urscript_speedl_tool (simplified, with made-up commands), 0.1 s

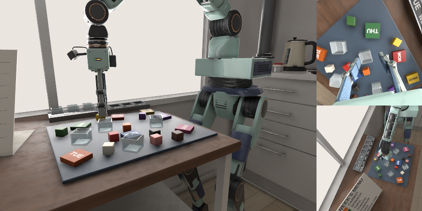R -182 149 615, 0 100 1, -22 -1 98, 62. Base. Camera 235, 0 23 97, 100 0 0

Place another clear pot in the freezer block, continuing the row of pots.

speedl(in_tool([-0.011, -0.031, 0.012, 0.00, 0.00, 0.00]), a=5)
rq_move(141)
set_base([0.000, 0.000, 0.00])
